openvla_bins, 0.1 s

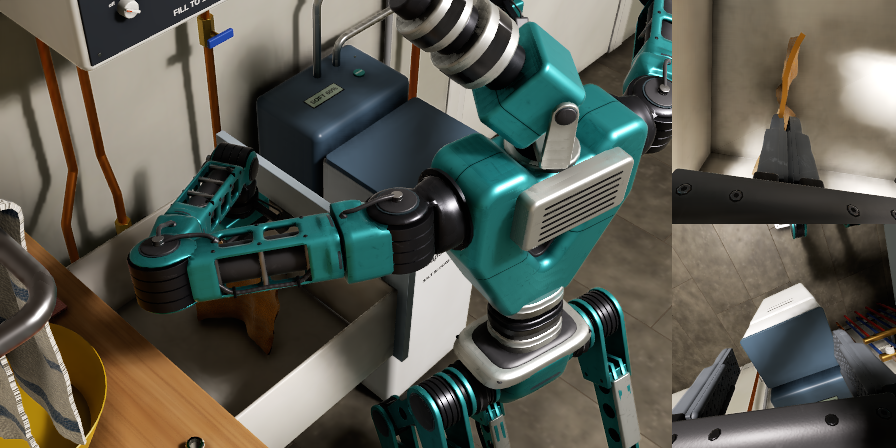R 258 -277 1723, -1 71 71, -84 38 -38, 94. L -157 57 1660, -1 71 71, -68 51 -52, 4. Camera 2041, 0 -71 -71

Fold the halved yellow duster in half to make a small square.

128 128 128 128 128 128 255 128 128 128 128 128 128 15
